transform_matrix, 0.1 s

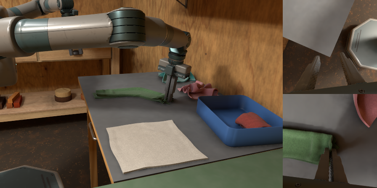R 684 -355 816, -5 12 -99, 38 -91 -13, 5. L 443 168 940, 9 -24 -97, -94 -34 0, 50. Base. Camera 76 -1135 1203, 48 80 -35, 86 -51 3
right matrix: 0.923 0.383 -0.049 0.684 0.386 -0.915 0.120 -0.355 0.001 -0.130 -0.992 0.816; gripper: 0.005
left matrix: 0.329 -0.940 0.087 0.443 -0.909 -0.341 -0.238 0.168 0.254 -0.001 -0.967 0.940; gripper: 0.050
base: 0.000 0.000 0.000

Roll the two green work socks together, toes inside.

right matrix: 0.923 0.386 0.010 0.682 0.386 -0.922 -0.028 -0.348 -0.002 0.030 -1.000 0.835; gripper: 0.000
left matrix: 0.329 -0.940 0.088 0.443 -0.909 -0.341 -0.239 0.168 0.255 -0.001 -0.967 0.940
